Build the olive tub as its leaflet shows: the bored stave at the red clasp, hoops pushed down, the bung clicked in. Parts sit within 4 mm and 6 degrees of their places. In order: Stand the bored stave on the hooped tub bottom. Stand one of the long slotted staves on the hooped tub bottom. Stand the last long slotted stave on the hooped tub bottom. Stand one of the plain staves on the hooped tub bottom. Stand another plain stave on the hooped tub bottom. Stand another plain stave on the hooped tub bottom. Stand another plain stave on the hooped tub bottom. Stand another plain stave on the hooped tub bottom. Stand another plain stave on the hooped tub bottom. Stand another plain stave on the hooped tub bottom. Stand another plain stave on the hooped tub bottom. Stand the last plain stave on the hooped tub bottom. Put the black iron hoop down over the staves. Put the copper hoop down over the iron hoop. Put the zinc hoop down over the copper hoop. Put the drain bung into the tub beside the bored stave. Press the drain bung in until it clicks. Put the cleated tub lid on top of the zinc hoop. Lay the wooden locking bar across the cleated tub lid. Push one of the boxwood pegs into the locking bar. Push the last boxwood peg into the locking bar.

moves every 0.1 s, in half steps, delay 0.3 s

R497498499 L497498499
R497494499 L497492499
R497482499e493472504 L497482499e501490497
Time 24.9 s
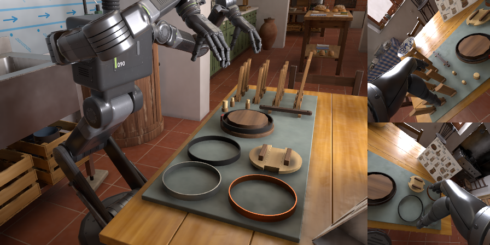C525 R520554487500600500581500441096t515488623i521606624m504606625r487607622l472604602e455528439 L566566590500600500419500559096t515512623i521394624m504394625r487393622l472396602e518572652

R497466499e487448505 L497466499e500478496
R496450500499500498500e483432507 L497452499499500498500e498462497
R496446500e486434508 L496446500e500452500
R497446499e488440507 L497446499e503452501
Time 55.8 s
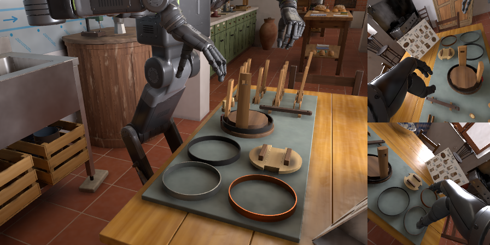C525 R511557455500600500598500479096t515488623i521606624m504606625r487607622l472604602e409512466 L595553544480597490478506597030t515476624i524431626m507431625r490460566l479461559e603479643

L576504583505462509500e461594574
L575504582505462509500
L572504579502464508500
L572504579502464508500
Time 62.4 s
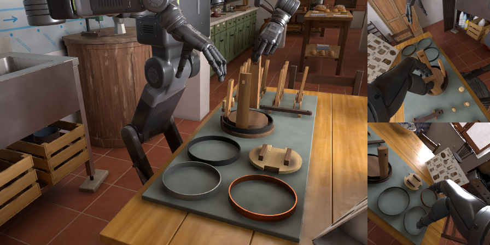C525 R511557455500600500598500479096t515488623i521606624m504606625r487607622l472604602e409512466 L569565542470594517541497591010t515465624i523441625m506440624r490458556l478459551e613500628

hold
L499504494501498502500
L497508483501494502500
L495508482497496504500
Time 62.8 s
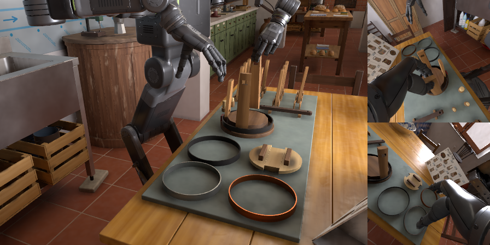C525 R511557454500600500598500479096t515488623i521606624m504606625r487607622l472604602e409512466 L569565542470594517541497591010t515465624i523441625m506440624r490458556l478459551e613500628

L494504485495498503500
L495506491
L496508493502500499500
L496514493507500496500
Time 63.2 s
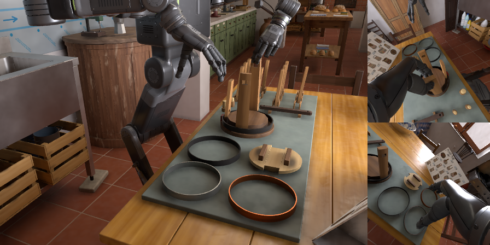C525 R511557454500600500598500479096t515488623i521606624m504606625r487607622l472604602e409512466 L569566539468594516539498592010t515465624i523441625m506440624r490458556l478459551e614500625

L498518492509500495500
L499522494507500496500
L498520497
L498512501502500499500
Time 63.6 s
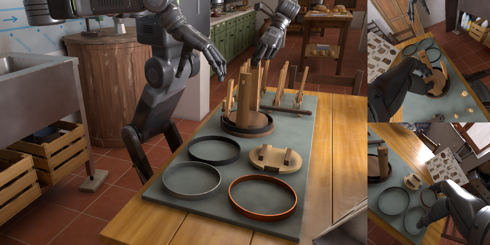C525 R511557455500600500598500479096t515488623i521606624m504606625r487607622l472604602e409512466 L568569537469594517539496592010t515465624i523441625m506440624r490458556l478459551e614501622

hold
hold
Lt500494498i500504499m500503499
L501502502t501500500i500501500m500501500
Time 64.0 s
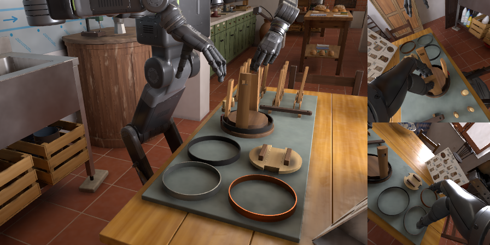C525 R511557454500600501598500479096t515488623i521606624m504606625r487607622l472604602e409512466 L567572536470593520539493592009t515465624i523441625m506440624r490458556l478459551e614501618

Lt500501500i500499500m500499500
Lt500501500i499498500m500498500
Lt500501500i500497500m500497500
Lt500502500i500497500m500497500
Lt500508500i500492500m500493500r500500503l500500503
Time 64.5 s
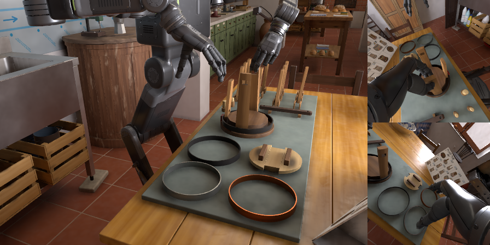C525 R511557454500600501598500479096t515488623i521606624m504606625r487607622l472604602e409512466 L568573536470593520539492592012t515467624i524440626m506439625r490458556l478459551e614501618

Li500493500r500501504l500501503
Lm500495501r500503505l501502506
Lr500501505l500501504
Lr500501504l500500503
Lt500501501r500499503l500500503
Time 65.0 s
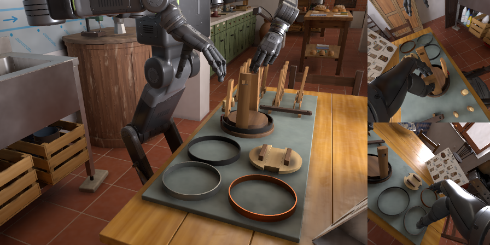C525 R511557454500600500598500479096t515488623i521606624m504606625r487607622l472604602e409512466 L568573536470593520539492592025t515473624i523433626m506433625r490458559l478459553e614501618

L499488503r500500502l501500502
L499470503r500500502
L504454507498504501500l501500501e496480514
L511446512497510499500r500500501l500500501
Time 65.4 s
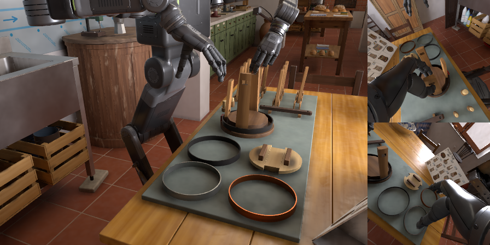C525 R511557454500600500598500479096t515488623i521606624m504606625r487607622l472604602e409512466 L568573536470593520539492592030t515475624i523431626m506431626r490460564l478460558e614501618

L518450520496520500500
L524464528493528499500
L530478534491536500500
L533488534489538501500
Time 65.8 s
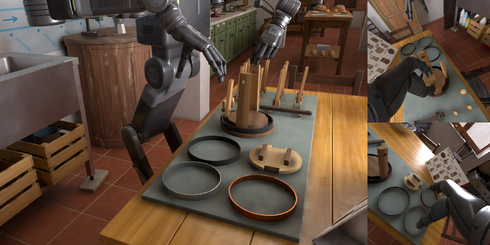C525 R511557454500600501598500479096t515488623i521606624m504606625r487607622l472604602e409512466 L568565537471594520542493591030t515476625i523431626m506431626r490460566l479461559e614498621

L531496535489538501500
L531500535491538500500e500510512
L531502535491538500500
L531504535490538499500
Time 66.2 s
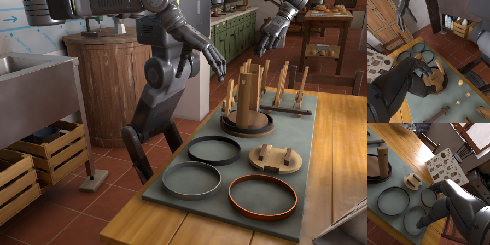C525 R511557455500600500598500479096t515488623i521606624m504606625r487607622l472604602e409512466 L574560543476595520562499579030t515476625i523431626m506431626r490460566l479461560e614501626

L531506535488538500500
L530510534491540500500
L533510534491538500500
L533512534491538500500
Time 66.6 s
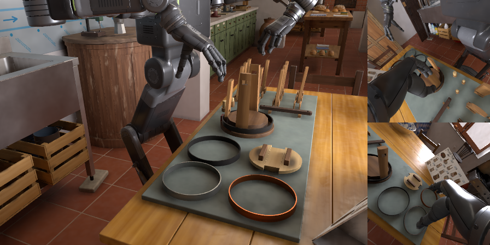C525 R511557454500600500598500479096t515488623i521606624m504606625r487607622l472604602e409512466 L581560550482597519581504559030t515476625i523431626m506431626r490460566l479461560e613504629

L531512535488538500500e500504500
L531514535490540499500
L531514535491538500500
L531516535491538500500
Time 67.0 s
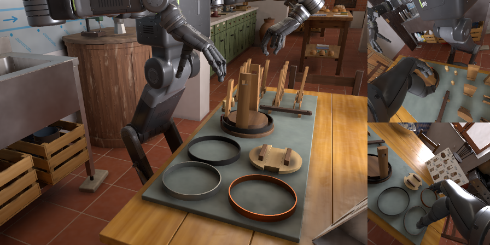C525 R511557455500600500598500479096t515488623i521606624m504606625r487607622l472604602e409512466 L588563557486598516594507535030t515476625i523431626m506431626r490460566l479461560e614507630

L533516534491538500500
L532518533491538500500
L530522534489538501500
L530524534489538501500e499504503
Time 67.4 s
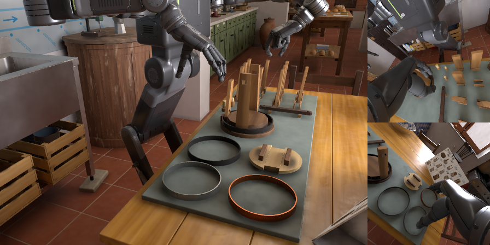C525 R511557455500600500598500479096t515488623i521606624m504606625r487607622l472604602e409512466 L594566564490599512599509507030t515476625i523431626m506431626r490460566l479461560e613508631

L530530534490538499500
L531540531490538499500
L524548526493530499500
L512550514496516500500
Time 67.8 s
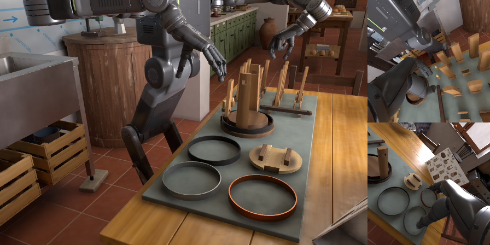C525 R511557455500600500598500479096t515488623i521606624m504606625r487607622l472604602e409512466 L601571571492599507597509479030t515476625i523431626m506431626r490460566l479461560e613511631

L503536505
L500518500
hold
hold
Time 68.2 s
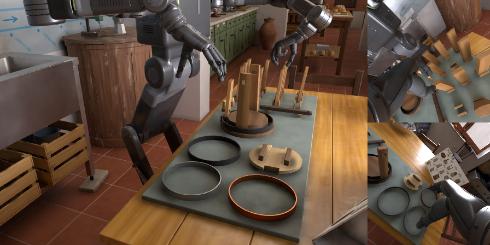C525 R511557455500600500598500479096t515488623i521606624m504606625r487607622l472604602e409512466 L606580576493600503591507459030t515476625i523431626m506431626r490460566l479461560e613514631

hold
L499498503
L499500503t500496500i500503500m500503500
L501512502t500490500i500509500m500509500
L500524500t500495500i500505500m500504500
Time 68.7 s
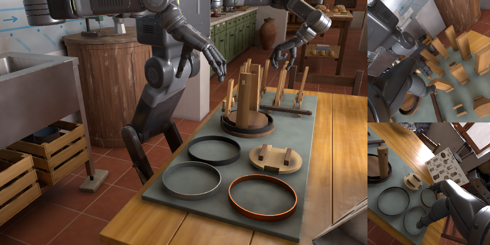C525 R511557455500600500598500479096t515488623i521606624m504606625r487607622l472604602e409512466 L606582576493600503591507459030t515476625i523431626m506431626r490460566l479461560e613515631

L502530499502502499500t500493498i500503499m500503499r500500499l500500499
L503528501t500497500i500503500m500503500r500500501l501500500e502506487
L501518502t500496500i500505500m500505500r500500501e502498495
L501506502i500504500r500500501e500498500
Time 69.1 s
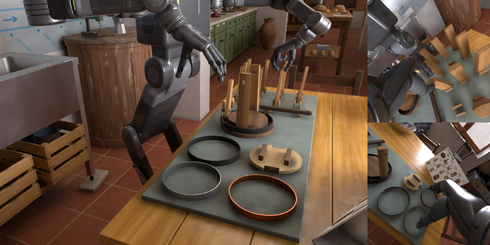C525 R511557455500600500598500479096t515488623i521606624m504606625r487607622l472604602e409512466 L606584576493600503591507459020t515470625i524436626m506436626r490460566l479461560e613516630

Lt500498499i500502499m500501499
Lt501492497i499503498m500502498r500500498l500500498
Lt501487495i499505498m499505497r500500497
Lt501486495i499506498l500500497
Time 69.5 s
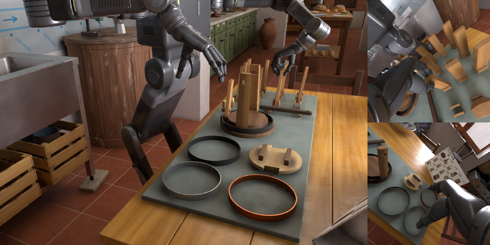C525 R511557454500600500598500479096t515488623i521606624m504606625r487607622l472604602e409513466 L606589576494600503590507458012t515466625i524440626m506440626r490460566l479461560e614517629

L498494501t501488496m499506498r500500497
L498480501m500506498r500500497l501500497
L500462500r500500497
L500450500500498500500r500500497l501499498
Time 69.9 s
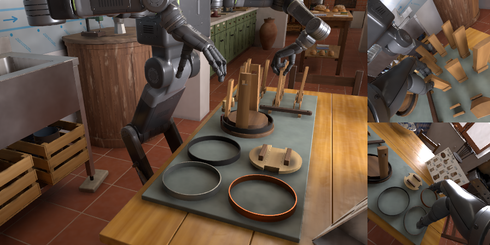C525 R511557455500600500598500479096t515488623i521606624m504606625r487607622l472604602e409512466 L606589576494600503590507458009t515464624i523440625m506440625r490460564l479461558e614517629

L497446495500492500500r500500497l500500498
L487452480500482500500
L480460463500472500500r500499497l500500498
L475472455500466500500e502488492
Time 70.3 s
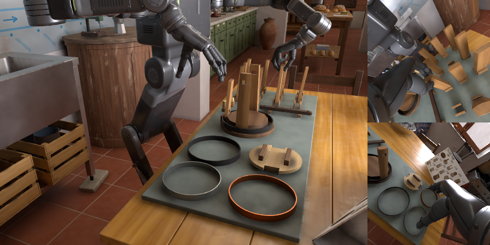C525 R511557455500600500598500479096t515488623i521606624m504606625r487607622l472604602e409512466 L606583575494600503591507458009t515464624i524440625m506440625r490460561l479460555e614514630

L473478451500462500500e502490492
L472484449500462500500r499499499l500499499e501494493
L472488449497462499500e502498495
L471490448497462499500e502498495
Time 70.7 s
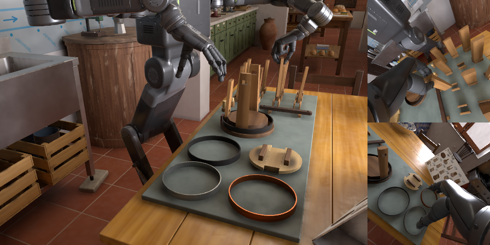C525 R511557455500600500598500479096t515488623i521606624m504606625r487607622l472604602e409512466 L603575569494600502597507475009t515464624i524440625m506440625r491459558l479460552e614512630

L471492448500460500500r500499499l500499499e501498493
L472494449500462500500e501498490
L471494448499462498500e501498490
L471494448497462499500e501496493
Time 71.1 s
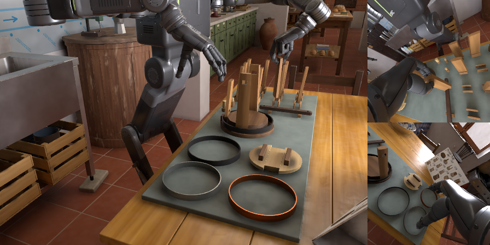C525 R511557455500600500598500479096t515488623i521606624m504606625r487607622l472604602e409512466 L597572558494600500600506503009t515464624i524440625m506440625r490459557l479459552e614511628

L470494446497460499500
L473496447500462500500
L472498445500462500500
L473498447499462498500
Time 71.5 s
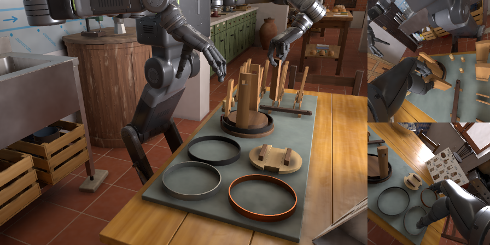C525 R511557455500600501598500479096t515488623i521606624m504606625r487607622l472604602e409512466 L591571546495600499595506530009t515464624i524440625m506440625r490458556l478458551e614510626

L472498445497460499500e501484472
L472498445497460499500e499476466
L472498445499462498500
L472500445500462500500
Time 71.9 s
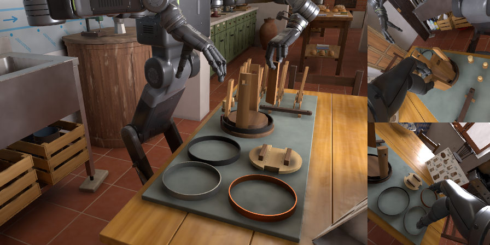C525 R511557454500600500598500479096t515488623i521606624m504606625r487607622l472604602e409512466 L585571534496600498583505555009t515464624i524440625m506440625r490458556l478458551e615509621

L473498444500462500500
L474500446499462498500
L474500446499462498500e485444440
L474502446500460500500
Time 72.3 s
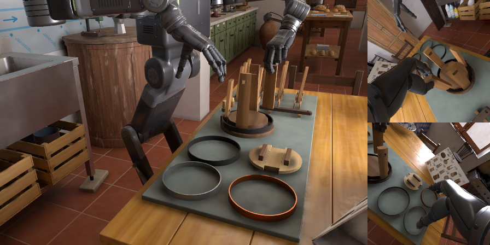C525 R511557454500600500598500479096t515488623i521606624m504606625r487607622l472604602e409512466 L579571522497600497565505576009t515464624i524440625m506440625r490458556l478458551e615504613

L474502446500460500500
L474504448500460500500e472462429
L474504453500460500500e481498442
L475506455499460498500e490526449
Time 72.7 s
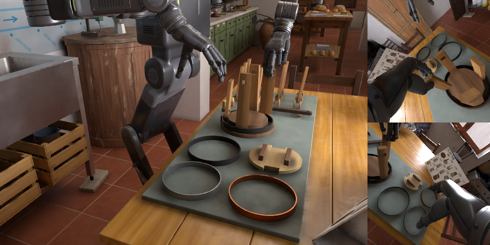C525 R511557454500600500598500479096t515488623i521606624m504606625r487607622l472604602e409512466 L574572510498600496542504591009t515464624i524440625m506440625r490458556l478458551e612494600

L476506456499460498500e490534449
L477510463499460498500e488536449
L477516476500464500500e487532457
L482520501498476501500e496528480
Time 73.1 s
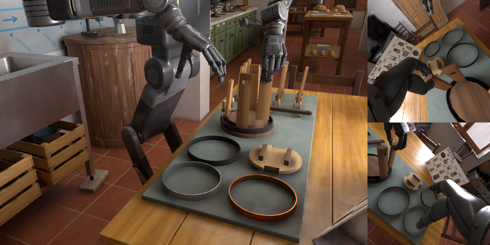C525 R510557454500600501598500479096t515488623i521606624m504606625r487607622l472604602e409512466 L569573501499600497519503598009t515464624i524440625m506440625r490458556l478458551e607492587

L488518520498488501500
L497510523
hold
hold
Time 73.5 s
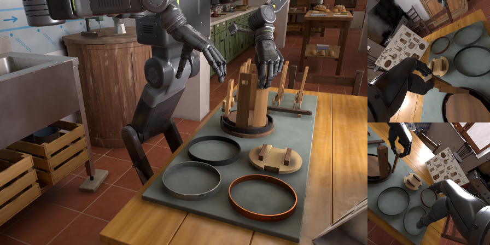C525 R511557454500600501598500479096t515488623i521606624m504606625r487607622l472604602e409512466 L564577494500600497492503600009t515464624i524440625m506440625r490458556l478458551e606498579

hold
L500506512501498502500
L498510522501498506500
L498508526504498507500
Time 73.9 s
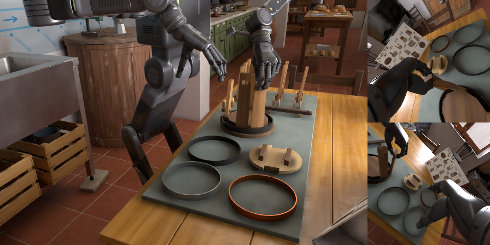C525 R511557455500600500598500479096t515488623i521606624m504606625r487607622l472604602e409512466 L564578497500600496490504599009t515464624i524440625m506440625r490458556l478458551e606500580

L498504522507500508500
L499506514504500507500
L499510510498500505500
L498516513490500503500
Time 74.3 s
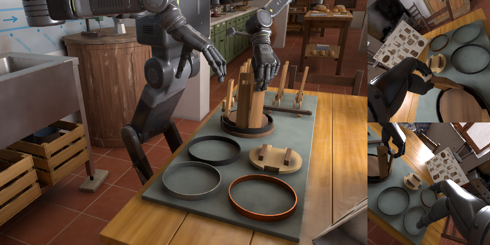C525 R511557454500600501598500479096t515488623i521606624m504606625r487607622l472604602e409512466 L563580499497600498489502599009t515464624i524440625m506440625r490458556l478458551e608501583

L496518514486500499500
L496520514487500498500
L495518507492500498500
L497510504496500497500e497512495
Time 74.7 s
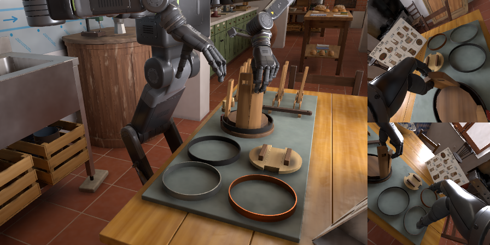C525 R511557454500600501598500479096t515488623i521606624m504606625r487607622l472604602e409512466 L563582501494600498489501599009t515464624i524440625m506440625r490458556l478458551e609504585

hold
hold
hold
L502502503t500491497i499505498m500504498r500499500
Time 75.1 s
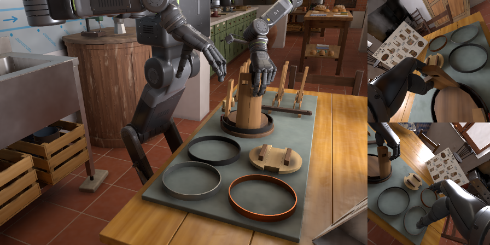C525 R511557455500600500598500479096t515488623i521606624m504606625r487607622l472604602e409512466 L562586503495599490489509599009t515464624i524440625m506440625r490458556l478458551e610510587

Lt500497499i500502499m500501499
Lt500501500i500499500m500499500r500501500
Lt500501500i500498500m500499500r500501500
Lt500502500i500498500m500498500
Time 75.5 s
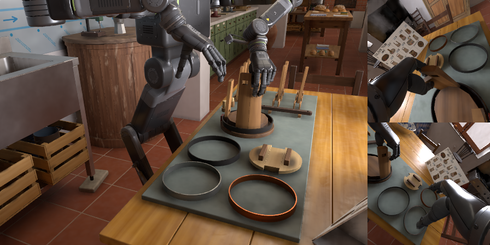C525 R511557454500600501598500479096t515488623i521606624m504606625r487607622l472604602e409512466 L562586503496599490489509599009t515464624i523440625m506440624r490458556l478458551e610510587

Lt500502500i500497500m500497500
Lt500506500i500494500m500494500r500500501l500501501
Lt500508500i500494500m500493500r500501504
Li500495501m500495501l500501504
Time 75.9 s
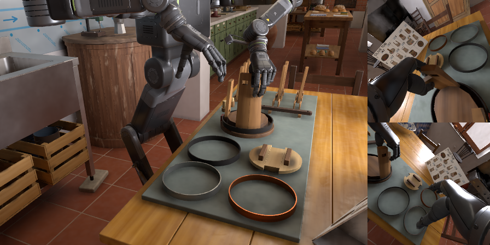C525 R511557454500600501598500479096t515488623i521606624m504606625r487607622l472604602e409512466 L562587503495599490489509599013t515467624i524438625m506438624r490458556l478458551e610510587

Lm500497501r500501507l500501503
Lt500502501l501501506
Lr500500504
L501494502r500500502l501501504
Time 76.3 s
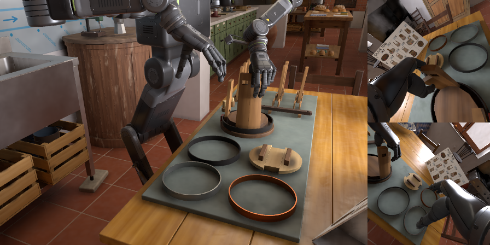C525 R511557454500600501598500479096t515488623i521606624m504606625r487607622l472604602e409512466 L562587503495599490489509599028t515474624i524432625m506431625r490459560l478460553e610510587

L501480502r500500502l500500502
L502464503
L508450510500504500500l500500501
L513444520502512499500
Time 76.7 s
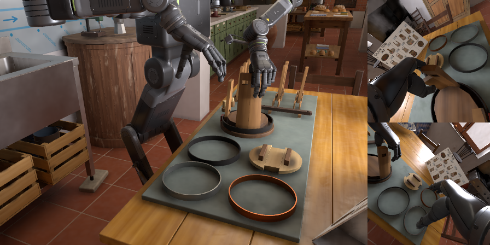C525 R511557454500600501598500479096t515488623i521606624m504606625r487607622l472604602e409512466 L562586503495599491489509599030t515476625i524431626m506431625r490460565l479461558e610510587

L524446535502524499500e503426546
L532458549503532501500
L536468556503536501500
L535476554502538499500e498446558
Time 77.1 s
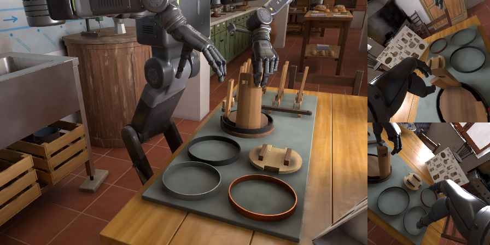C525 R511557454500600501598500479096t515488623i521606624m504606625r487607622l472604602e409512466 L564576505496600491495509600030t515476625i524431626m506431625r490460566l479461560e611502591

L533482550500536500500e497460552
L530488545500532500500e504490553
L528492546499530498500e512526562
L529494552501536497500e518554573
